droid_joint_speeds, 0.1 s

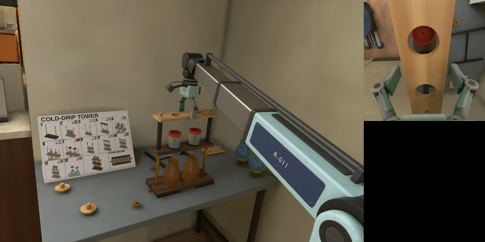R joints 9 102 173 173 0 -102 81, 829 -124 1105, 0 0 -100, 100 0 0, 87. Torso joints 674. Camera -78 466 1433, 81 -50 -32, -50 -86 9

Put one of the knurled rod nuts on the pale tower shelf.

[0.00, 0.06, 0.001, 0.001, 0.00, -0.06, 0.01, 0.09, 0.000]
